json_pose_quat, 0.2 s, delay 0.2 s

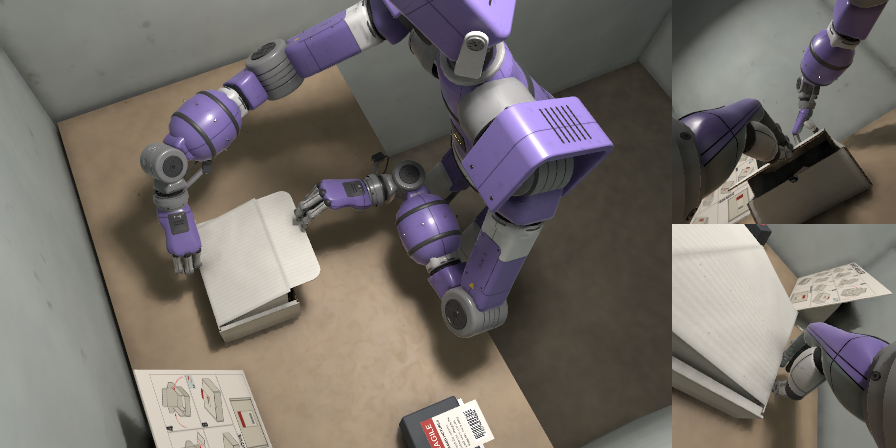R 614 -55 878, 17 -1 -98, 6 100 1, 24, tips 15 27 125, 20 66 125, 4 66 125, -13 67 122. L 371 -22 940, 80 -7 -59, -59 5 -81, 0, tips 13 -42 125, 21 -50 126, 4 -53 125, -12 -47 122. Base. Camera 548 551 2092, -18 -41 -90, -91 41 0
{"right": {"position": [0.614, -0.055, 0.878], "rotation": [0.088, 0.032, 0.996, 0.000], "gripper": 0.024, "thumb": [0.015, 0.027, 0.125], "index": [0.020, 0.066, 0.125], "middle": [0.004, 0.066, 0.125], "ring": [-0.013, 0.067, 0.122]}, "left": {"position": [0.371, -0.022, 0.940], "rotation": [0.306, -0.602, 0.658, -0.334], "gripper": 0.000, "thumb": [0.013, -0.042, 0.125], "index": [0.021, -0.050, 0.126], "middle": [0.004, -0.053, 0.125], "ring": [-0.012, -0.047, 0.122]}, "base": [0.000, 0.000, 0.000]}

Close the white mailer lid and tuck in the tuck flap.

{"right": {"position": [0.613, -0.055, 0.877], "rotation": [0.087, 0.030, 0.996, 0.000], "thumb": [0.016, 0.027, 0.125], "index": [0.022, 0.066, 0.126], "middle": [0.004, 0.065, 0.125]}, "left": {"position": [0.379, -0.022, 0.934], "rotation": [0.328, -0.592, 0.645, -0.357], "thumb": [0.016, -0.051, 0.122], "index": [0.020, -0.045, 0.124], "ring": [-0.013, -0.047, 0.122]}}
